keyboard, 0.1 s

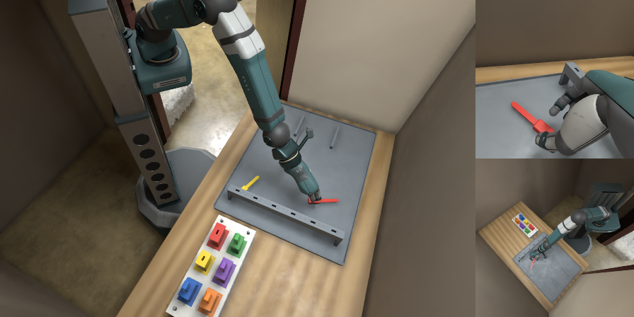R 238 770 427, 42 90 12, 28 0 -96, 17, tips 15 24 125, 15 70 126, 6 44 75. Base. Camera 828, 0 81 58, 100 0 0

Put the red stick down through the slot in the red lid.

> a1 f2 w2 i1 e4 l5
